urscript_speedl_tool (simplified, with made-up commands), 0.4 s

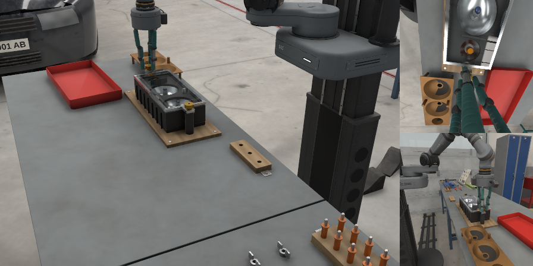R -186 552 1522, 0 100 0, -22 0 -97, 30. Base. Camera 667, 0 48 88, 100 0 0

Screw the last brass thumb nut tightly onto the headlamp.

speedl(in_tool([0.003, 0.002, -0.021, 0.00, 0.00, -0.86]), a=5)
rq_move(188)
set_base([0.000, 0.000, 0.000])
